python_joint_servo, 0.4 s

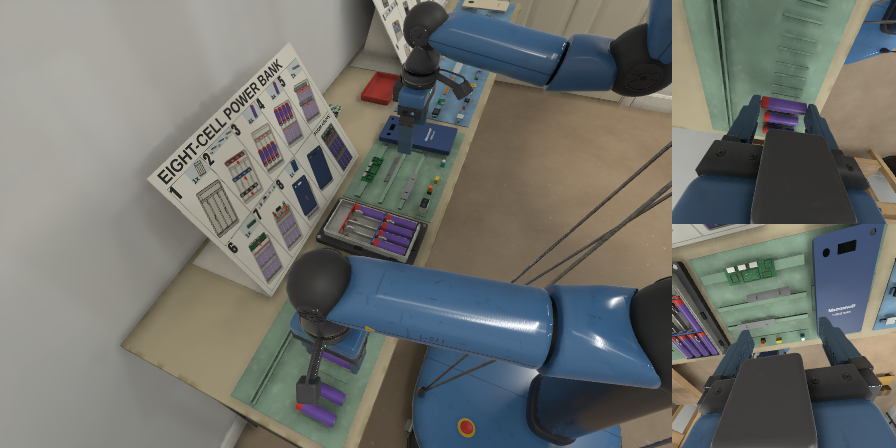R joints 0 -3 100 0 -98 0, 421 -216 104, 0 0 -100, 0 -100 0, 94. L joints 10 -7 96 0 -89 -100, 385 268 55, 1 0 -100, -100 0 -1, 64. Torso joints 845. Base. Camera 270 422 626, 30 -53 -79, -91 -42 -7
right.servo_j([0.003, -0.044, 1.747, 0.000, -1.703, -0.003])
right.gripper.move(0.094)
left.servo_j([0.171, -0.125, 1.677, 0.000, -1.546, -1.740])
left.gripper.move(0.064)
torso.move(0.845)
base.move(0.000, 0.000, 0.000)

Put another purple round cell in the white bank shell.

left.servo_j([-0.059, -0.110, 1.713, -0.002, -1.573, -1.510])
left.gripper.move(0.054)
